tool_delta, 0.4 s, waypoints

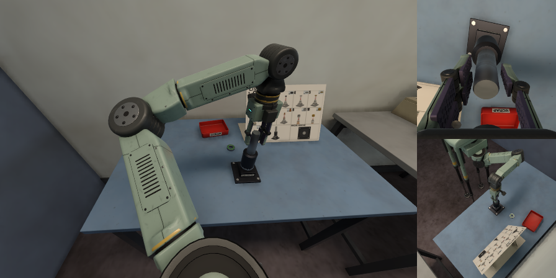R 164 327 372, 0 100 0, -97 0 -24, 41. Base. Camera 1329, 0 66 75, 100 0 0

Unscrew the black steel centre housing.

R500500506500500613500 B500500500
